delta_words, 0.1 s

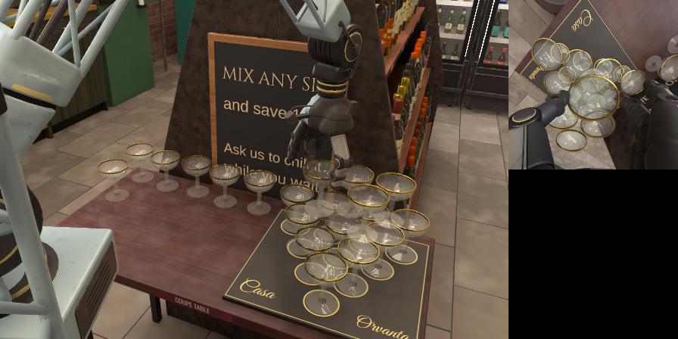R 162 469 865, 0 100 1, -38 0 93, 79, tips 0 -53 175, 30 95 176, 0 49 178, -30 102 174. Base. Camera 721, 1 48 88, 100 -2 0

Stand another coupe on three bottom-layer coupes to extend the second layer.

R right 6 down 1 near 3 tipaway 0 close 15t500512499i500501499m500482498r500505496 B500500500
